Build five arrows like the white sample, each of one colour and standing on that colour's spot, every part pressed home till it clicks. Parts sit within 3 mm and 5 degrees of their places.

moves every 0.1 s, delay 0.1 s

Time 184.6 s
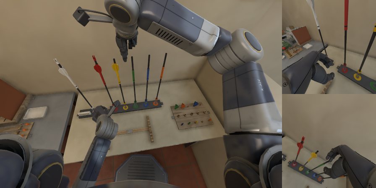C554 R484567348497600503485496599024t515527624i523567625m506566625r490540566l479539560e561544318 L449646326512589545588511454022t516472625i524434625m507435626r490460566l479461560e443629219

R548516479
R548522485499500499500
R547526490e546522482
R545530495e545526478
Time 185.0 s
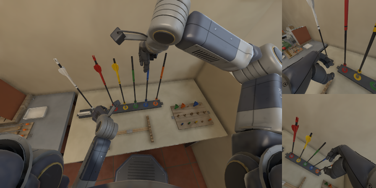C554 R505575341497600503485496599024t515527624i523567625m506566625r490540566l479539560e581551314 L449646326512589545588511454022t516472625i524434625m507435626r490460566l479461560e443629219

R543533499e542528475
R541534502
R541534504499500499500
R541534504
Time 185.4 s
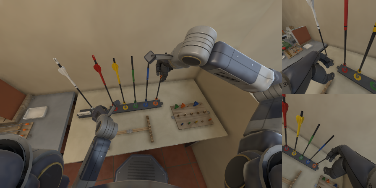C554 R524589341498600502485497599024t515527624i523567625m506566625r490540566l479539560e600563302 L449645326512589545588511454022t516472625i524434625m507435626r490460566l479461560e443629219

R540534504e528528461
R540534504e526526457
R540535504e521525456
R540535504
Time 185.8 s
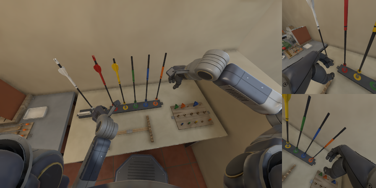C554 R544607343498600502485498599024t515527624i523567625m506566625r490540566l479539560e615580280 L449646326512589545588511454022t516472625i524434625m507435626r490460566l479461560e443629219

R541534504
R541534504500501499500
R540534503e505516463
R539535501499500499500e503513466
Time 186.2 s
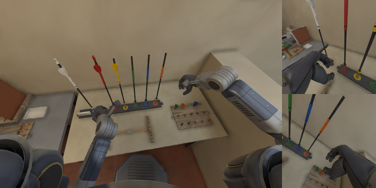C554 R560621345499600501485498599024t515527624i523567625m506566625r490540566l479539560e618588266 L449646326512589545588511454022t516472625i524434625m507435626r490460566l479461560e443629219

R538536499e501513467
R537537495e498514467
R536538491e496513467
R533538487e495512468
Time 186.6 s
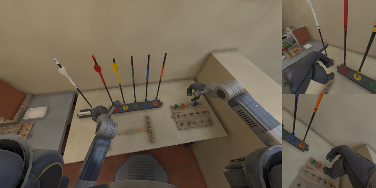C554 R579639344499600500485499599024t515527624i523567625m506566625r490540566l479539560e618595247 L449646326512589545588511454022t516472625i524434625m507435626r490460566l479461560e443629219

R531539483e494510469
R530539480
R528539478
R527539477
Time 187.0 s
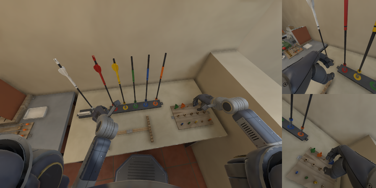C554 R591655337499600501485499599024t515527624i523567625m506566625r490540566l479539560e616598237 L449646326512589545588512454022t516472625i524434625m507435626r490460566l479461560e443629219

R525539478
R518539484
R511538490e494508497
R505531494499500499500
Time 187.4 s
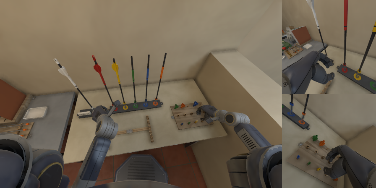C554 R601675329499600501485499599024t515527624i523567625m506566625r490540566l479539560e611603228 L449646326512589545588512454022t516472625i524434625m507435626r490460566l479461560e443629220

R501521498
R499510499
hold
hold
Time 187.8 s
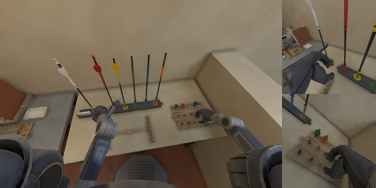C554 R602681328500600500485500599024t515527624i523567625m506566625r490540566l479539560e610605229 L449646326512589545588512454022t516472625i524434625m507435626r490460566l479461560e443629219

hold
hold
hold
R498499500
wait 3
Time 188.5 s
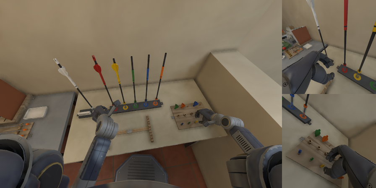C554 R601680328500600500485500599024t515527624i523567625m506566625r490540566l479539560e610605229 L449646326512589545588512454022t516472625i524434625m507435626r490460566l479461560e443629219

R499505499
R500513499
R500517499501500500500
R500518499
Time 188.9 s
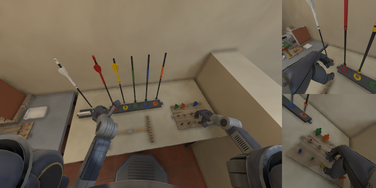C554 R602684328500600500485500599024t515527624i523567625m506566625r490540566l479539560e609606230 L449646326512589545588512454022t516472625i524434625m507435626r490460566l479461560e443629219

R499516499
R499512499
R499506499
hold
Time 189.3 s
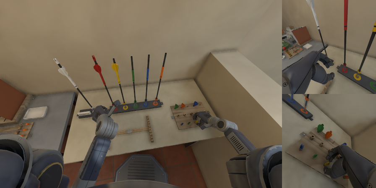C554 R602691328500600500485500599024t515527624i523567625m506566625r490540566l479539560e607609231 L449646326512589545588512454022t516472625i524434625m507435626r490460566l479461560e443629219

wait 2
Rt500505500i500497500m500495500
hold
Ri500497500m500495500
Rt500504500i500497500m500495500
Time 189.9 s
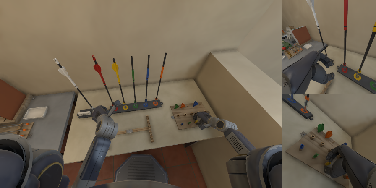C554 R602691328500600500485500599018t515531624i524564625m506563625r490540566l479539560e607609231 L449646326512589545588512454022t516472625i524434625m507435626r490460566l479461560e443629219

Rt500504500i500497500m500495500
Rt500504500i500496500m500495500
Rt500504500i500496500m500495500
Rt500505500i500496500m500495500
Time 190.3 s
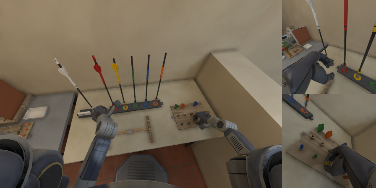C554 R602691328500600500485500599009t515535624i524561625m506557625r490540566l479539560e607609231 L449646326512589545588512454022t516472625i524434625m507435626r490460566l479461560e443629219

Rt500499500i500496501m500499500
Ri500496500m500501499
Ri500495500m500501499
Rt500503499m500499499
